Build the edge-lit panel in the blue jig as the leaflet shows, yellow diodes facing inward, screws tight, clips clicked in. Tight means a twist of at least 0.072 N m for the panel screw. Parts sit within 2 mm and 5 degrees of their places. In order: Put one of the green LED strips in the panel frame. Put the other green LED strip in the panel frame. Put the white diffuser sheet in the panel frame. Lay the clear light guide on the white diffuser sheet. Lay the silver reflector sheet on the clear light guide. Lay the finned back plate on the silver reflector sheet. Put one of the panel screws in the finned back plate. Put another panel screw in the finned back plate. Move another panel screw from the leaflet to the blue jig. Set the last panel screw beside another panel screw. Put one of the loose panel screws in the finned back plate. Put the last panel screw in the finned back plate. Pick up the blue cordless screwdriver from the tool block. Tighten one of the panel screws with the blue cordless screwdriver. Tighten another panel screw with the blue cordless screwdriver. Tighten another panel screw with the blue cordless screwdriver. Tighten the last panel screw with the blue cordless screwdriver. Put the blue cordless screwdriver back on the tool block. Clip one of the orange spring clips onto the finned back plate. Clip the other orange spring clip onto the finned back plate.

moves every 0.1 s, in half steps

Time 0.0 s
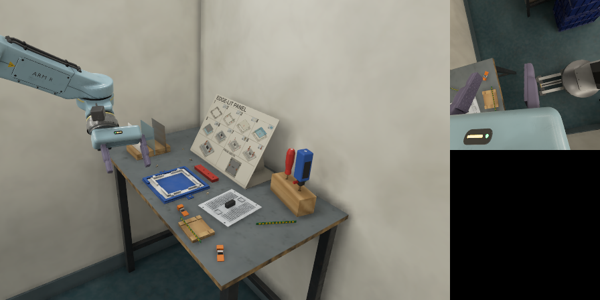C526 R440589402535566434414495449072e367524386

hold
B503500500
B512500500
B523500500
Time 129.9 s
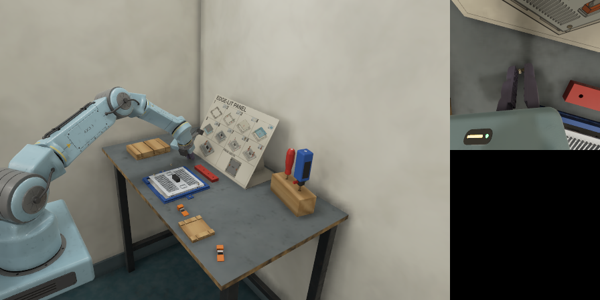C526 R467668578522588542588500453011e411584502

R456468489500498500500
R424478482
R405490478502500500500
R401504478
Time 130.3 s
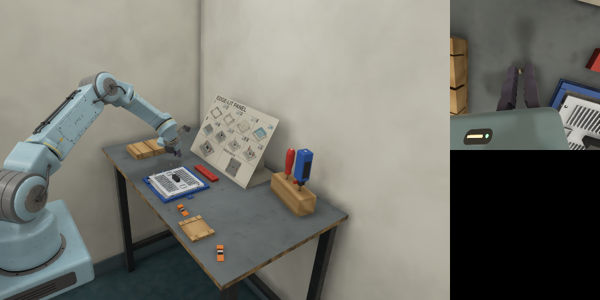C526 R450664574522587544589501454011e401572501

R401516480498502500500
R424522484
R462522492
R494518499
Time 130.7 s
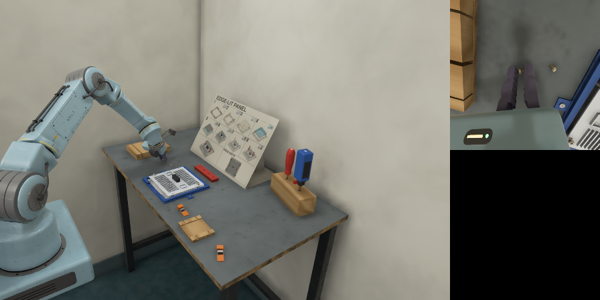C526 R437668571522588542588500453011e392568501

R502518500
R500512500
R502506500
hold
R500502500
hold
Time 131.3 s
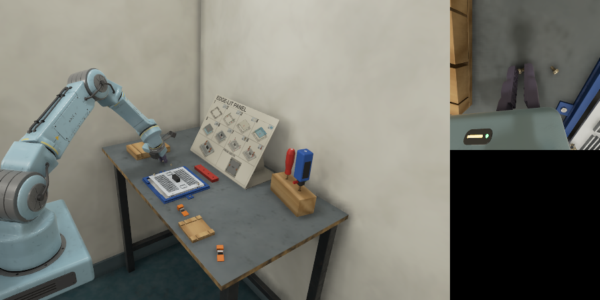C526 R437670571522588542588500453011e393570501

R500502500500500500514
hold
hold
hold
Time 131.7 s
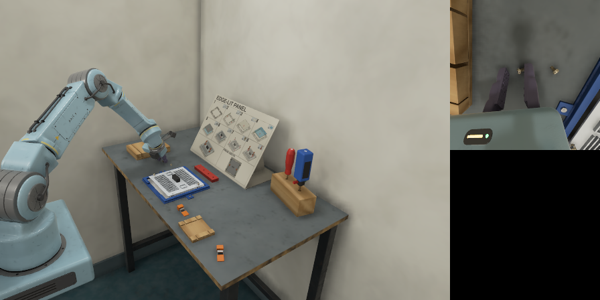C526 R437670571522588543588500453025e393570501

R502496498
R503482493
R504464487
R499448484
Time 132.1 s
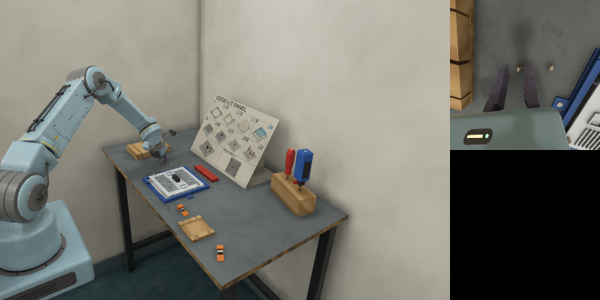C526 R438667570522588542588500453025e392567500

R498454486e496460478
R499478492e502480488
hold
hold
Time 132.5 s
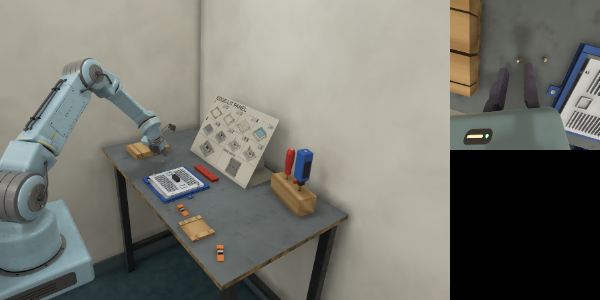C526 R437661568522588542588500453025e392561497

hold
R500500500509540519497
R500500500519578537500
R498500500524594545500
